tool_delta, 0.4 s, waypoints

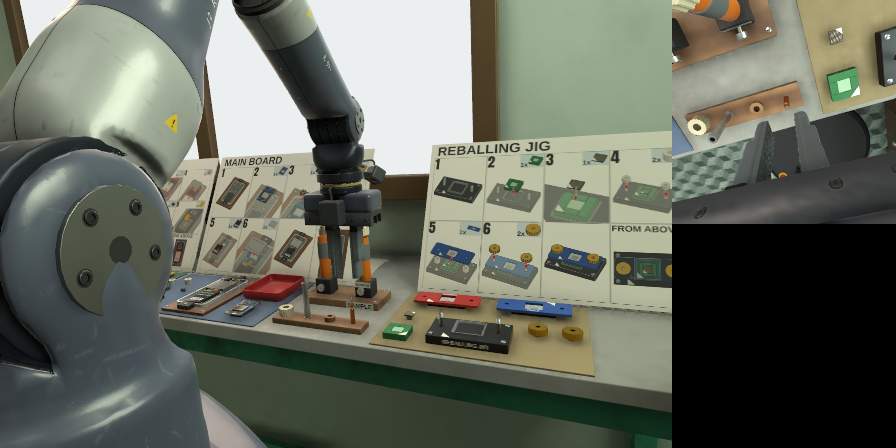R 0 214 683, 0 100 -1, 89 0 -45, 23. Base. Camera 313, -2 20 98, 100 8 0

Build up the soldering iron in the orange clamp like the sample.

R498502566500500500500 B500500500
